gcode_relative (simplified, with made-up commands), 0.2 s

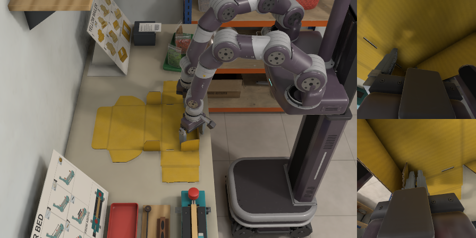R 462 -46 26, 1 0 -100, 97 -24 1, 9. L 450 134 13, 2 2 -100, -76 -65 -3, 94. Base. Camera 532 1272 1344, -1 -68 -73, -100 2 0

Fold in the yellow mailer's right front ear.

T1 G91 G1 X27.6 Y-26.6 Z14.9 A0.1 B0.2 C5.2 S27.8
T2 G91 G1 X0.3 Y-0.5 Z-0.1 A0.0 B0.0 C0.0 S93.7
